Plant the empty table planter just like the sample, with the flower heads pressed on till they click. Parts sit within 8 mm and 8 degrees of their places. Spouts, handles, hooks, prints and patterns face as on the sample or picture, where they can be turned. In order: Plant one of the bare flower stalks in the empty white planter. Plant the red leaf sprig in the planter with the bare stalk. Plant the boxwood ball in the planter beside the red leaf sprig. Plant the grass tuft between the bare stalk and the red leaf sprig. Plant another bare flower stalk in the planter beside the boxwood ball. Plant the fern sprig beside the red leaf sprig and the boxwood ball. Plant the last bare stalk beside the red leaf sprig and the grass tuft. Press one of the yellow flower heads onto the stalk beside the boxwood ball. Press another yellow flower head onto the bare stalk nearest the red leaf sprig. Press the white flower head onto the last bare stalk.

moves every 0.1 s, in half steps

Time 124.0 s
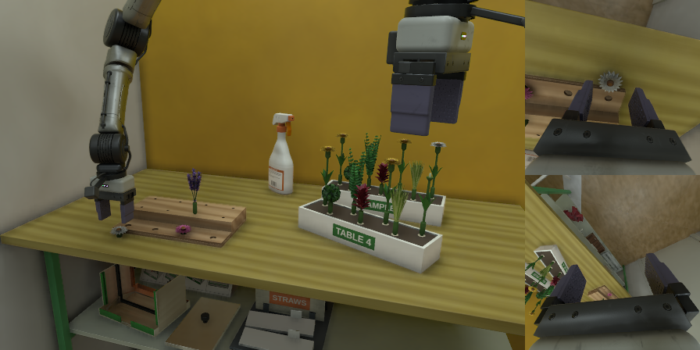C517 R548522365500600500437500422094e471454350 L408604490500600500404500529058e410490535

L500500500
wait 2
L501522498
L502544496500500500497
L503550495
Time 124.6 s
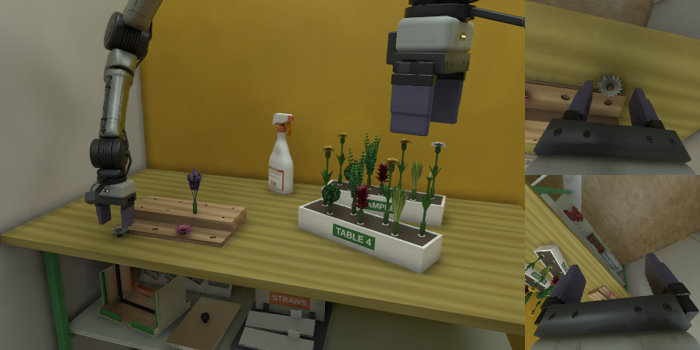C517 R548522365500600500437500422094e471455350 L408607490500600500404500530058e411493532

L502542496
L500524500
L500508500500500500497
L499500502
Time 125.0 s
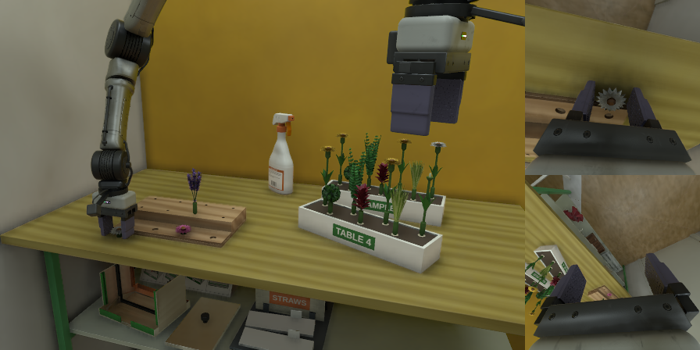C517 R548522365500600500437500422094e470454350 L409614489500600500404500530052e413497529

L499500502500500500497
hold
L500500500500500500497
hold
